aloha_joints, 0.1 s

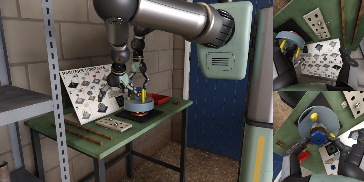R joints 109 22 -111 108 -71 13 134, 481 -76 162, 0 0 -100, 75 66 0, 48, tips 0 -34 145, 23 102 129, 0 32 147, -23 101 130. L joints 113 63 -121 133 -45 -11 23, 483 171 169, 36 -38 -85, 67 74 -4, 122, tips 0 71 145, 23 -102 129, 0 -69 147, -23 -102 129. Torso joints 759. Base. Camera -15 979 425, 42 -87 -24, -90 -43 -1
[1.964, 1.094, -2.117, 2.317, -0.786, -0.192, 0.396, 0.97, 0.000, 0.071, 0.145, 0.023, -0.102, 0.129, 0.000, -0.069, 0.147, -0.023, -0.102, 0.129, 1.909, 0.377, -1.943, 1.891, -1.241, 0.223, 2.335, 0.38, 0.000, -0.034, 0.145, 0.023, 0.102, 0.129, 0.000, 0.032, 0.147, -0.023, 0.101, 0.130, 0.759, 0.000, 0.000, 0.000]

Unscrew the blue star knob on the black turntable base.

[1.964, 1.094, -2.117, 2.317, -0.786, -0.192, 0.396, 0.97, 0.000, 0.071, 0.145, 0.023, -0.102, 0.129, 0.000, -0.069, 0.147, -0.023, -0.102, 0.129, 1.909, 0.378, -1.943, 1.893, -1.241, 0.223, 2.331, 0.37, 0.000, -0.033, 0.145, 0.023, 0.102, 0.129, 0.000, 0.030, 0.147, -0.023, 0.103, 0.129, 0.759, 0.000, 0.000, 0.000]
